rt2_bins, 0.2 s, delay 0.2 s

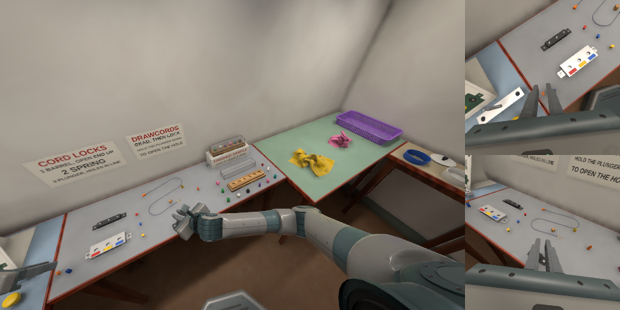R 508 154 79, 59 57 -57, 70 -71 0, 13. L 408 594 71, 44 -9 -89, -19 -98 0, 20. Base. Camera 135 -14 731, 72 -15 -67, -21 -98 0

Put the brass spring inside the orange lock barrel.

0 127 128 119 128 128 128 229 127 128 119 128 128 128 214 128 128 128
